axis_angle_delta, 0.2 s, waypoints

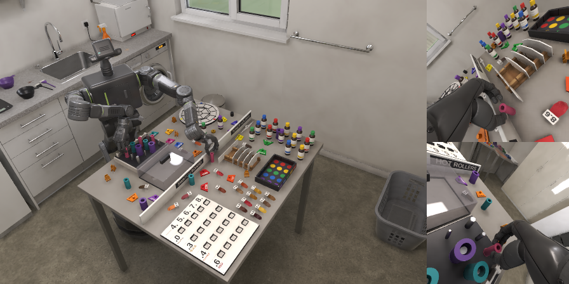R 305 -96 100, -1 -3 -100, 65 -76 2, 13, tips 15 33 124, 23 60 125, 6 62 125, -10 43 56, -22 41 51. L 602 298 76, 0 0 -100, 19 -98 0, 28, tips 15 -25 124, 24 -68 126, 6 -68 125, -10 -40 66, -22 -40 59. Base. Camera 1821 -440 1313, -66 41 -63, 56 82 -6

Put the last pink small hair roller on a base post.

right position: 0.0 0.0 0.1; gripper: 1.5; thumb: 0.0 -0.1 0.0; index: 0.0 0.2 0.0; middle: 0.0 0.2 0.0; ring: 0.0 0.0 0.0; little: 0.0 0.0 0.0
left position: 0.0 0.0 -1.8; gripper: 0.8; thumb: 0.0 -1.1 0.0; index: 0.0 1.1 0.0; middle: 0.0 1.1 0.0; ring: 0.0 0.0 0.0; little: 0.1 0.1 0.0
base: 0.0 0.0 0.0
